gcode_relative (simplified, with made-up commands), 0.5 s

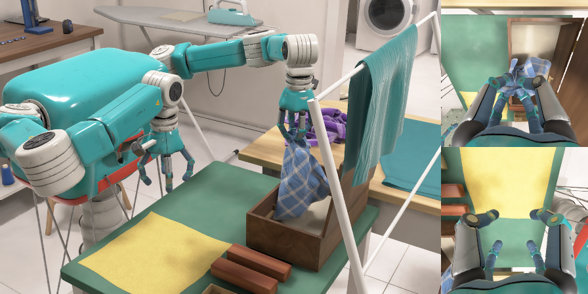R 366 -131 160, -1 -1 -100, -69 72 0, 69, tips 0 -42 123, 41 0 123, 0 41 123, -41 0 123. L 562 126 208, -1 1 -100, 72 70 0, 8, tips 0 10 122, 8 0 122, 0 -11 122, -9 0 122. Base. Camera 1025 -934 737, -48 76 -44, 85 53 -1

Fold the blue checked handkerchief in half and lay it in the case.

T1 G91 G1 X-18.9 Y-16.2 Z-4.4 A0.0 B0.0 C0.0 S69.9
T2 G91 G1 X-53.7 Y-32.3 Z75.2 A0.0 B0.0 C0.0 S0.0
